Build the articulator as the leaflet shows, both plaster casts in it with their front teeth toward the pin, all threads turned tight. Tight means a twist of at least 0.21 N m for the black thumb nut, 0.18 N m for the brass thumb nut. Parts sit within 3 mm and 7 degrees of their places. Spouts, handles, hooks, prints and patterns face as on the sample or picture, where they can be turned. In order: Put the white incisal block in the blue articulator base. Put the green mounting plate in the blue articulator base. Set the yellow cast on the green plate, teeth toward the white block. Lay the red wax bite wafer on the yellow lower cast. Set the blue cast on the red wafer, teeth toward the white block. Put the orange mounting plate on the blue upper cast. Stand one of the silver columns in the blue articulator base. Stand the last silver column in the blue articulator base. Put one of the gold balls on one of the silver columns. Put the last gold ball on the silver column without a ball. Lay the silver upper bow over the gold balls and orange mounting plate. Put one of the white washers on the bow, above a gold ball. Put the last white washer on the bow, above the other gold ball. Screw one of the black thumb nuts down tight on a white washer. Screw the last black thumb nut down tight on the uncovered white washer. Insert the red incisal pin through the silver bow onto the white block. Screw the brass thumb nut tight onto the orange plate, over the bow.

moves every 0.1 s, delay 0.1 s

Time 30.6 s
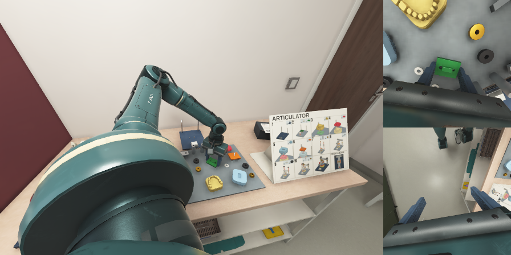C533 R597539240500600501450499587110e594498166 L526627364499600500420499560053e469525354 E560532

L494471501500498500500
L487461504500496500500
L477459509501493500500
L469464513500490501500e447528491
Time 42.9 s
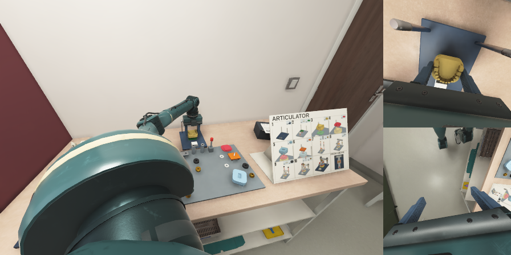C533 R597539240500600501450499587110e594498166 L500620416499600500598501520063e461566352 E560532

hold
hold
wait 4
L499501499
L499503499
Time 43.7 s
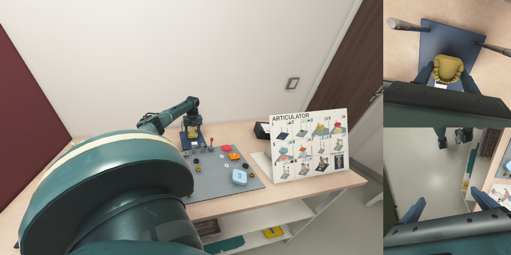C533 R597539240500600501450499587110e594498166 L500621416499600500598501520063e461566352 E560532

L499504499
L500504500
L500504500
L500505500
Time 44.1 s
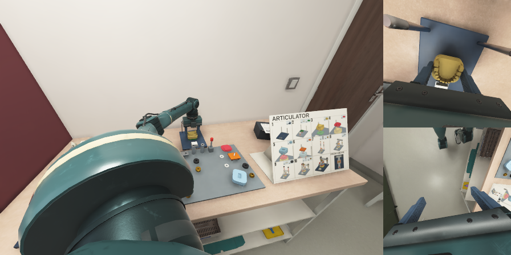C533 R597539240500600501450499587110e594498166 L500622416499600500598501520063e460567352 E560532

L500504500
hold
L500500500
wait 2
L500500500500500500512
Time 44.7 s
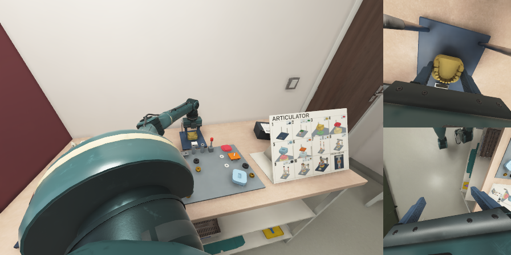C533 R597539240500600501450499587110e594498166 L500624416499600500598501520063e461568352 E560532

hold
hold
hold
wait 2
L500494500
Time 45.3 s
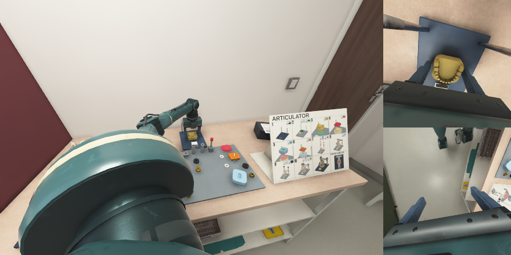C533 R597539240500600501450499587110e594498166 L500624416499600500598501520075e461567352 E560532

L501486500
L504475500
L511469500
L526472498
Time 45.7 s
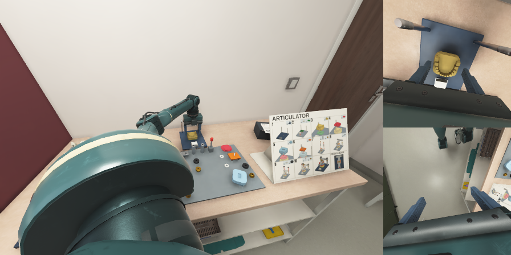C533 R597539240500600501450499587110e594498166 L501616416499600500598501520075e461566352 E560532

L542479496
L551486492
L552492487
L550497481
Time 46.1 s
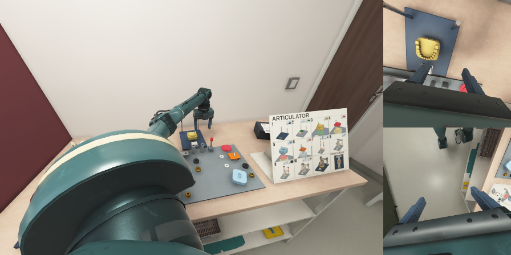C533 R597539240500600501450499587110e594498166 L518608413499600500598501520075e472565354 E560532

L548500477
L546504472
L542508468500499500500
L536514465
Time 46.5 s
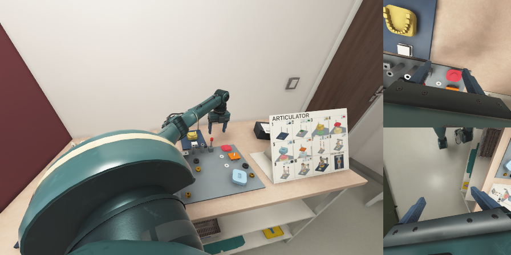C533 R597539240500600501450499587110e594498166 L538609403499600501598501520075e484567353 E560532

L530518467
L520521476
L510520487
L503515496
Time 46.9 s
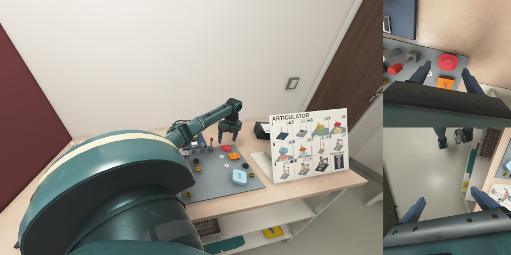C533 R597539240500600501450499587110e594498166 L549616392499600501598501521075e488574350 E560532

L501508499
hold
hold
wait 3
L500505500
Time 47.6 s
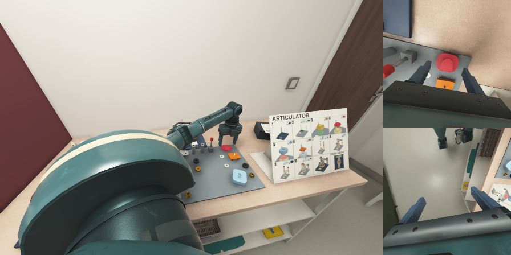C533 R597539240500600501450499587110e594498166 L550619391499600501598501521075e488575349 E560532

L500511501500499500500
L500517500
L500517500
L500512500
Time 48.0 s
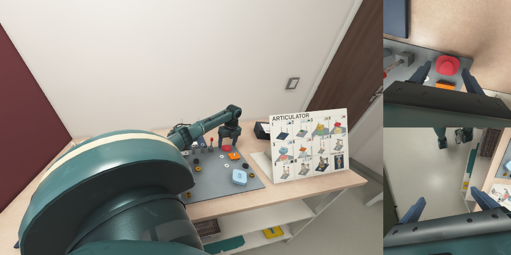C533 R597539240500600501450499587110e594498166 L550624391499600501598501522075e489576348 E560532

L500506500
hold
hold
L500500500500500500481
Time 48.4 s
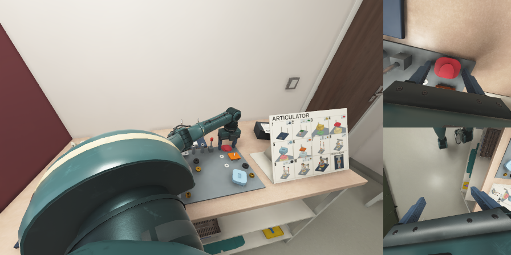C533 R597539240500600501450499587110e594498166 L550627391499600501598501521075e489578348 E560532

hold
hold
hold
hold
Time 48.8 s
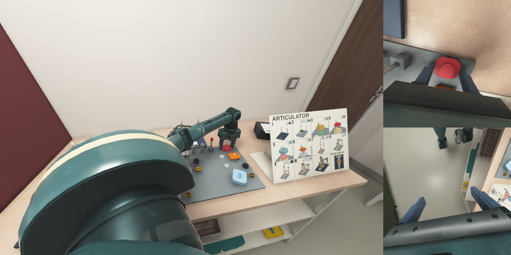C533 R597539240500600501450499587110e594498166 L549627391499600501598501521059e489578348 E560532

hold
L500493501500498500496
L498485503500495500500
L494480509500484500500
L489480514499473500500
L485482518499466500500
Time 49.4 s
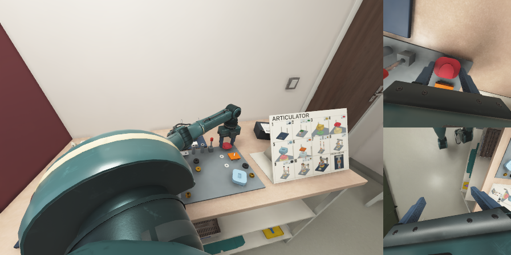C533 R597539240500600501450499587110e594498166 L548622392499600501595501531059e489576349 E560532

L483485518500463500500
L483488518501462500500
L483489517500462500500
L483491516500462500500
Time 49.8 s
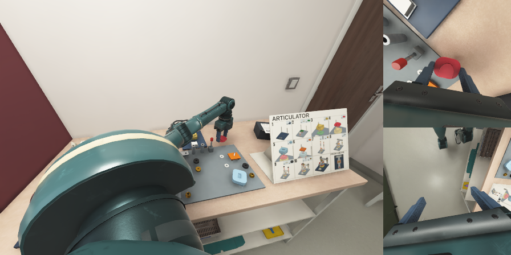C533 R597539240500600501450499587110e594498166 L543616399499600500572500570059e487573350 E560532

L482492516500462500500
L481493514500462500500
L480493513500462500500
L479494512500462500500
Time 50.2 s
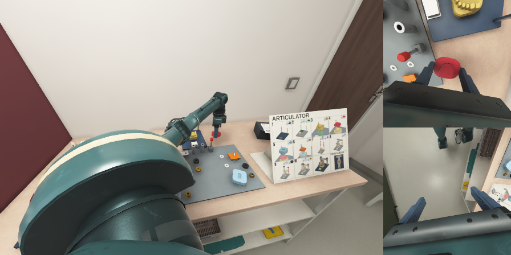C533 R597539240500600501450499587110e594498166 L534612406500600500518500598059e486571351 E560532

L479495511500463500500
L479496511500462500500
L479496510500462500500
L478497508500462501500e488498502
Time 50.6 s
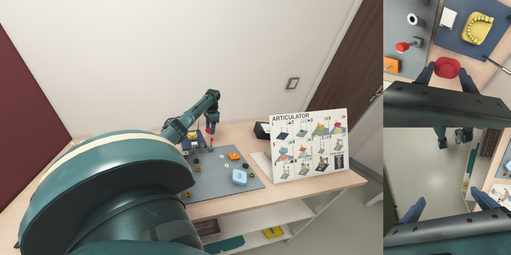C533 R597539240500600501450499587110e594498166 L526609411500600500464500593059e483571352 E560532

L477497507500462500500
L476498506500461500500
L475499505499462500500
L475501504499462500500
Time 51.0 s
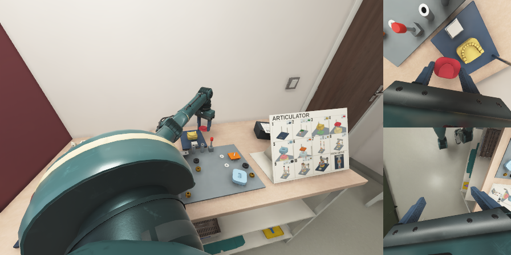C533 R597539240500600501450499587110e594498166 L517608414500600501424499565059e477570352 E560532

L475502503500462500500
L475504501500463501500
L477507500500466501500
L482512500500473500500
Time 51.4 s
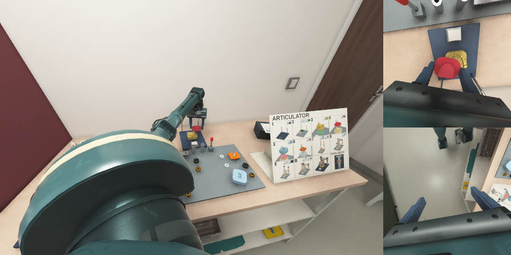C533 R597539240500600501450499587110e594498166 L506609416499600500400499509059e471572351 E560532

L488515500500483500500
L494512500500492500500
L499507500500497500500
L500503500
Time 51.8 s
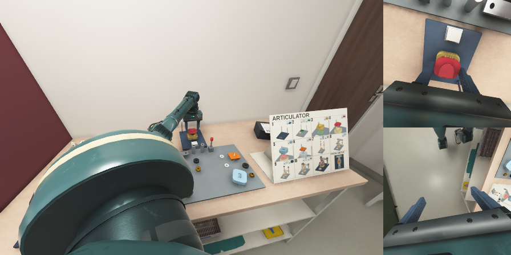C533 R597539240500600501450499587110e594498166 L500614415499600500402499481059e468575350 E560532

L500501500
L500500500
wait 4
L500501500
L500503499
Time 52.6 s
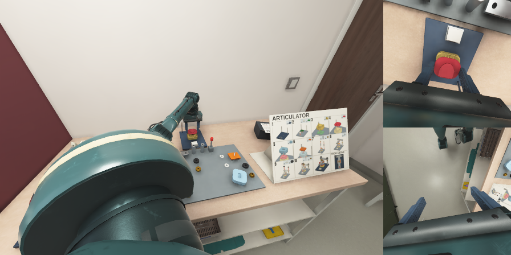C533 R597539240500600501450499587110e594498166 L500614416499600500402499480059e468576350 E560532

L500505498
L500505499
L500504500
L500504500
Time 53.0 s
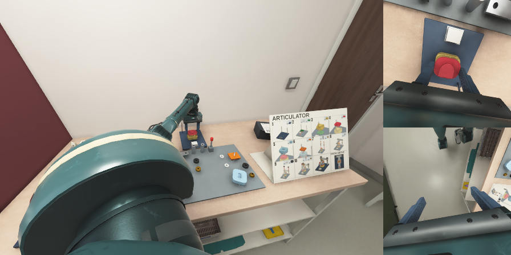C533 R597539240500600501450499587110e594498166 L500616415499600500402499480059e467577349 E560532

L500504500
hold
hold
hold
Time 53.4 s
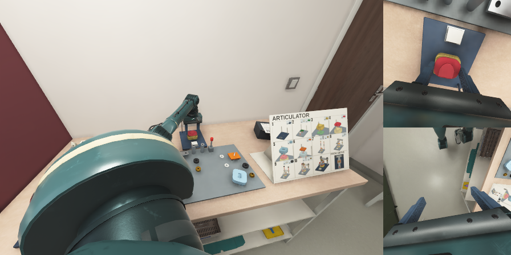C533 R597539240500600501450499587110e594498166 L500617415499600500402499480059e468577349 E560532

L500500500500500500512
hold
hold
hold
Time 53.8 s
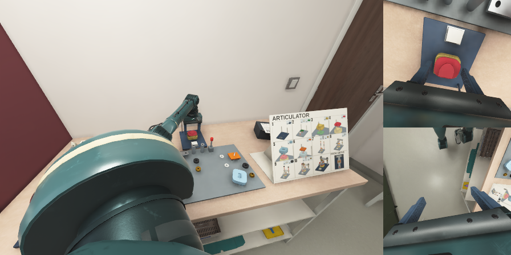C533 R597539240500600501450499587110e594498166 L500617415499600500402500480071e468577349 E560532

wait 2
L500494500
L501486498500501500500
L507476490500508500500
L514470481500516500507e492494501
L520471471500524500500e484490502
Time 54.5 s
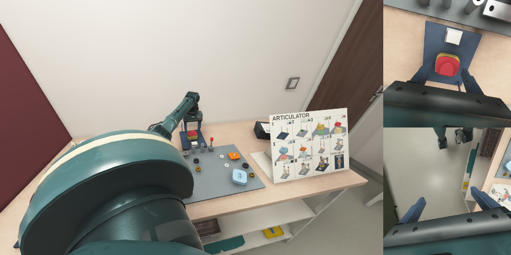C533 R597539240500600501450499587110e594498166 L501612413500600500401500485071e467576349 E560532

L525477462500530500500e478486502
L529483457499533500500e480484502
L530487455499535500500e485482503
L531491455499536500500e491481504
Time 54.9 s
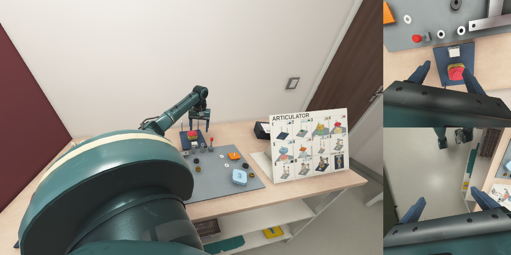C533 R597539240500600501450499587110e594498166 L511602399499600501403499524078e460571350 E560532

L531493455499536500500e496483504
L531496455499535500500e502487504
L531498454499536499500e508492504
L531500455499536499500e513499503
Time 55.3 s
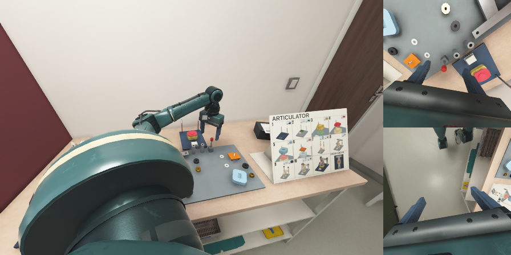C533 R597539240500600501450499587110e594498166 L524599381499600501428499569078e458564352 E560532

L531502454499536499500e519502503
L531505455499536500500e522504503
L530507456500535500500e524505502
L530511456500534500500e526506501
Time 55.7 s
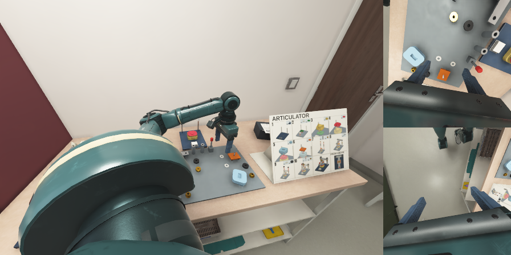C533 R597539240500600501450499587110e594498166 L536600362499600500472500596078e465564353 E560532

L528516458500533500500e527509499
L526525463499530500500
L521530470499524500500
L513529481500515500500
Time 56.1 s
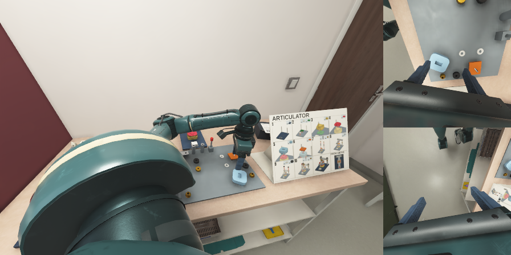C533 R597539240500600501450499587110e594498166 L548607344499600500519500598078e476568353 E560532

L506525491500507499500
L501516498
L500508500
hold
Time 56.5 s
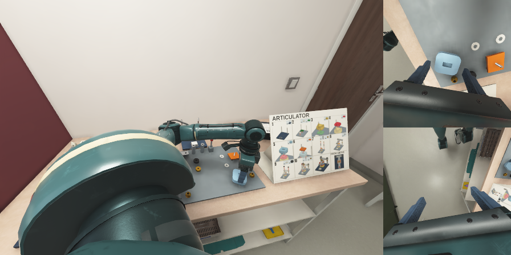C533 R597539240500600501450499587110e594498166 L552617339499600500533500594078e479573351 E560532

hold
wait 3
L500505500
L499510500
L499514500
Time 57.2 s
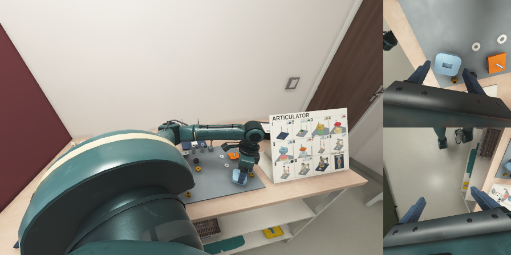C533 R597539240500600501450499587110e594498166 L552618339500600500533500595078e479573351 E560532

L500514501
L500511500
L501506500
hold
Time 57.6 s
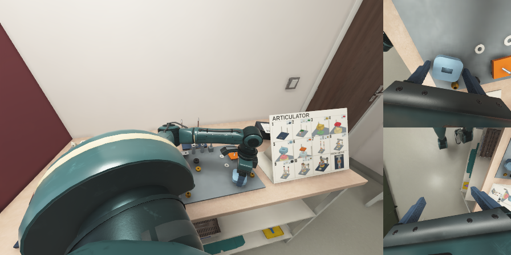C533 R597539240500600501450499587110e594498166 L551623339499600500533500595078e478575350 E560532

L500500500
L500500500500500500480
hold
L500500500
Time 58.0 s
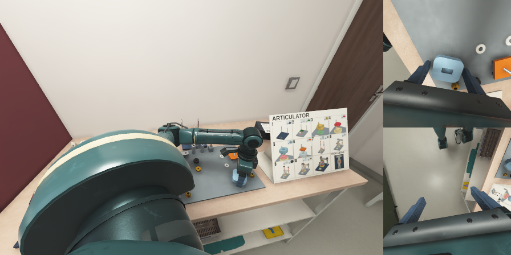C533 R597539240500600501450499587110e594498166 L552624339500600500533500595074e478575350 E560532

hold
hold
hold
L499493501500500500494
L497485502500498500500
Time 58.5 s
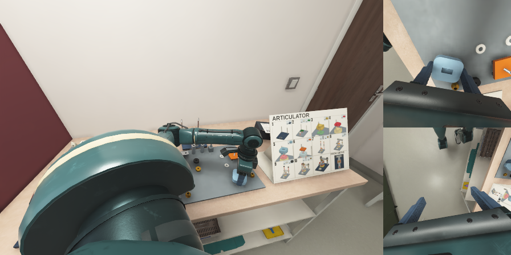C533 R597539240500600501450499587110e594498166 L552624339499600500533500595063e478575350 E560532

L488475509500492500500
L477470517500485500500
L467470525500478500500
L462475528500475501500
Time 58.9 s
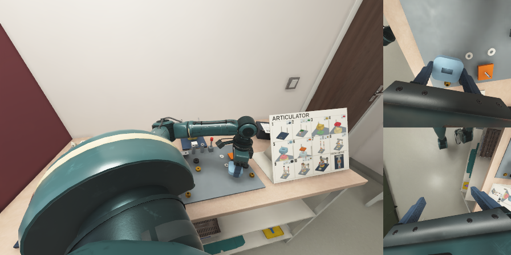C533 R597539240500600501450499587110e593498166 L545613344500600500518500598063e473571352 E560532

L460479530500473501500
L458481532500472500500
L458483532500472500500
L457485532500472500500
